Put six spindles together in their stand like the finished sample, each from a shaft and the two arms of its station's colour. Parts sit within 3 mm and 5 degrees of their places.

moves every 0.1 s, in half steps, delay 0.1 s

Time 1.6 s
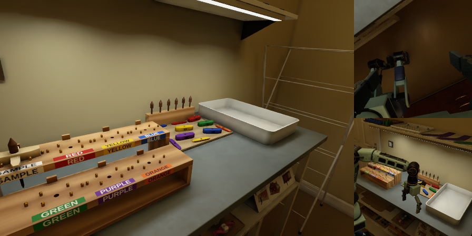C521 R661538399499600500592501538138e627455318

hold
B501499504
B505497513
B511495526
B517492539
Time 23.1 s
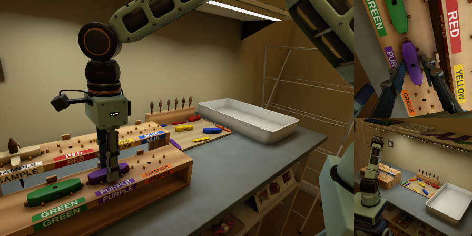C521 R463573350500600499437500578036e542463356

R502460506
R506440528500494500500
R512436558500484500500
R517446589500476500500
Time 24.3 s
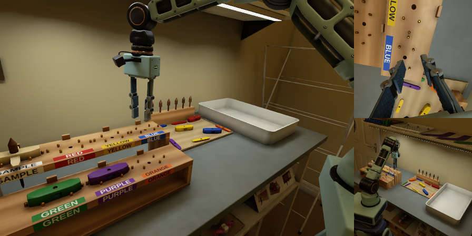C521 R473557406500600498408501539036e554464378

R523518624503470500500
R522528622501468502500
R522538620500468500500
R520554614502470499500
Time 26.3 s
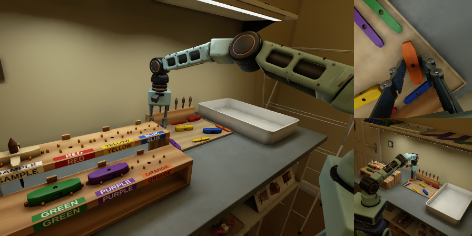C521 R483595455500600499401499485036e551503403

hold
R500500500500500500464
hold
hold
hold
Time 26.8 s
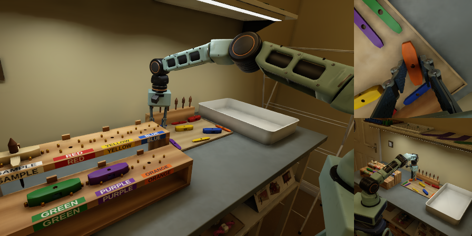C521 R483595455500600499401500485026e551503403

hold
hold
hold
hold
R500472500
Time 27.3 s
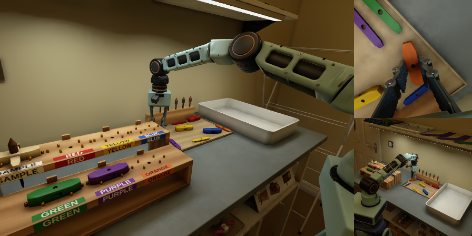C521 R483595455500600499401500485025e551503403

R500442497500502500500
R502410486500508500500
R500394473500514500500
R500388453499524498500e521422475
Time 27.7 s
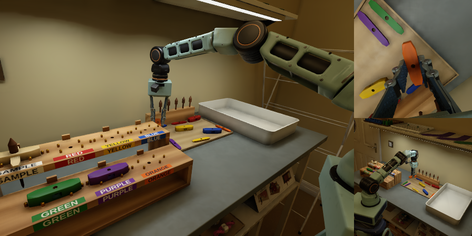C521 R483584454499600499401499488025e552496402

R502398432499532498500e525412467
R503418412499534498500e527408456
R504438396499536498500e525414450
R503458384499536498500
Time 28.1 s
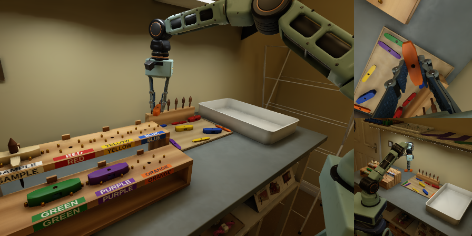C521 R483562440499600500400500509025e557476394

R503474382500534500500
R501486378497534500500
R502494377497536500500
R501502376497536500500
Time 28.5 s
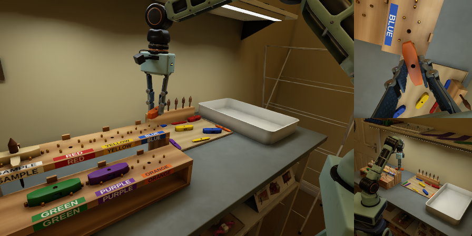C521 R484555410500600500408500539025e562460381

R501506376498536501500
R501512376497536500500
R503520384499534498500
R501538398499532498500
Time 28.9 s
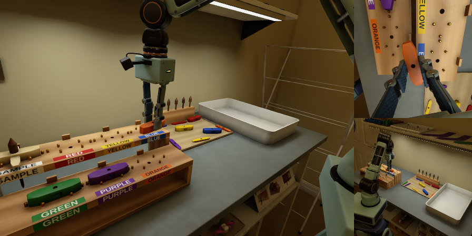C521 R484557383500600500422500562025e564452368

R501550420498530501500
R501552450498524501500
R500542480498514501500
R498524494
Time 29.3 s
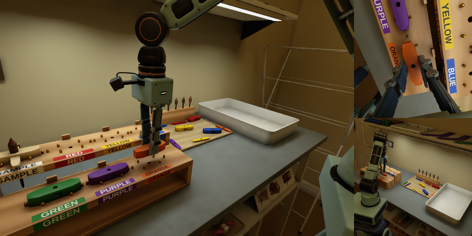C521 R485567368500600500436500577025e561451361

R500508500500502500500
hold
hold
R500508500
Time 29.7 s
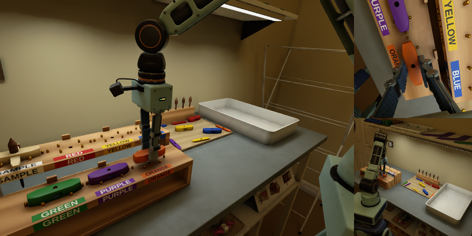C521 R485569368500600499437501578025e559452362

R500516500
R500522500
R500518500
R500512500
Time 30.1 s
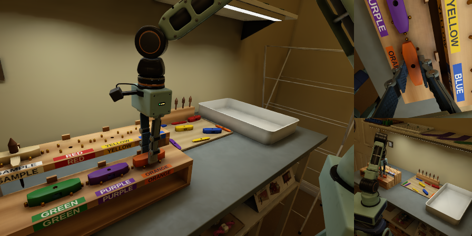C521 R485572368500600499437501578025e558452362

hold
hold
hold
R500500500498502501511
hold
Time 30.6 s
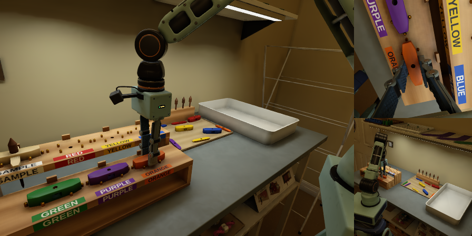C521 R485573368500600499437501578025e557453362

R500500500500500500500
hold
R501484502
R502458506
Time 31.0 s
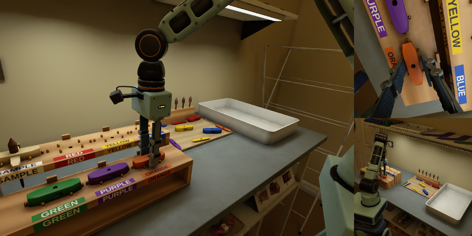C521 R485573367500600499438501578036e557453362

R508438521498506501540
R516432545497516502540
R526440577496526505540
R534464601496532505540
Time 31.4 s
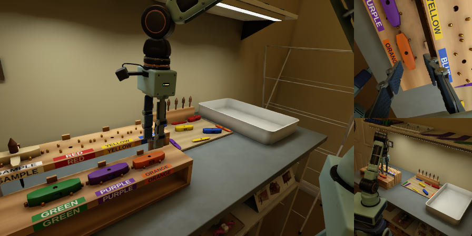C521 R486562373499600498442501582047e564449362

R540486617496536505540
R540504619497536507532
R538514621497536507500
R538522618497536507500
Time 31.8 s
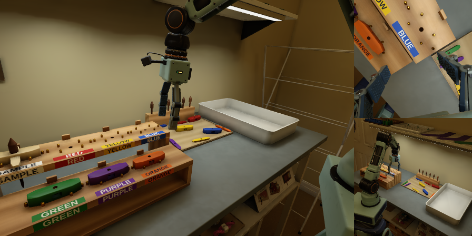C521 R495557400492600496468501595106e571447367

R540526619499536508500
R540528619500536510500
R538528618501536509500
R538528618501536509500
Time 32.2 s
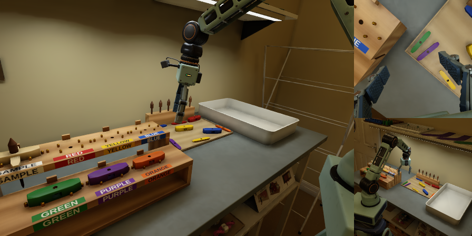C521 R504563426485599498496502600106e574451377

R538528618503536508500
R540528619503536508500
R537530619503536508500
R539530622503536508500
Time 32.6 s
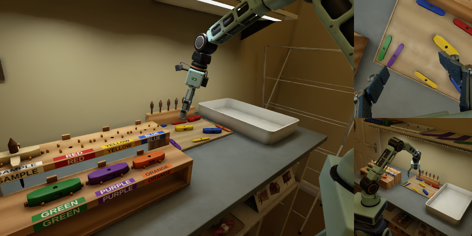C521 R511569449480598502519501598106e576458388

R540530619504536509500
R540530619506536508500
R537530616506536508500
R536532617506536508500
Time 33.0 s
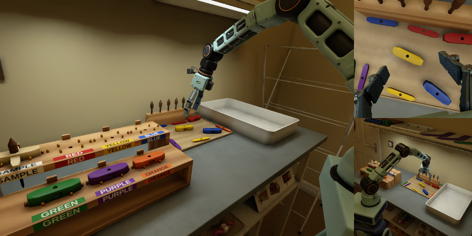C521 R521576479476597511548502588106e577469400

R536534612507534507500
R531536601506532505500
R524534581506528505500
R517532554505520504500
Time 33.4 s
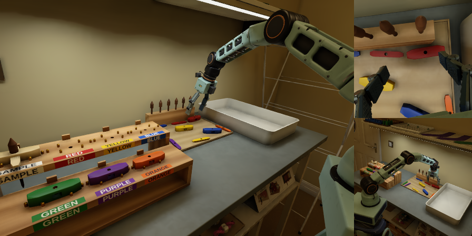C521 R529584502476595520569502573106e577485410

R507522530506512501500
R500508510
hold
R500498500
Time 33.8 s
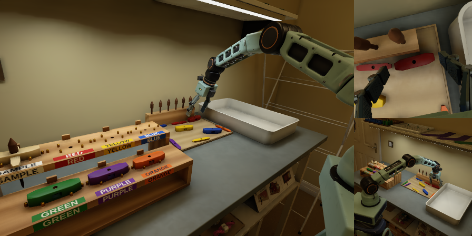C521 R530588508477594524574501567106e577492413

hold
R498508501
R498520501
R497528502
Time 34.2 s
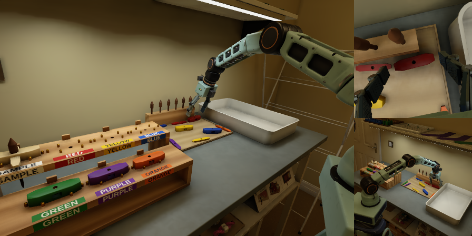C521 R530589508477594525574500567106e576492413

R498528501
R500520500
R500510500
hold
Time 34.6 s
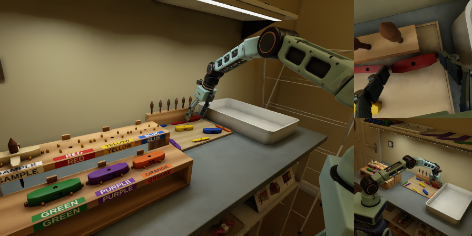C521 R530594508477594525574500567106e576495415

hold
R500500500500498500460
R500500500500498500460
R502500499500500500460
R500500500500500500460
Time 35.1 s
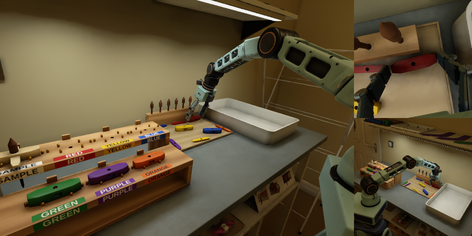C521 R530594508477594524573500568095e576495415

R500500500500500500490
R500500500500500500490
R500500500498500501490
hold
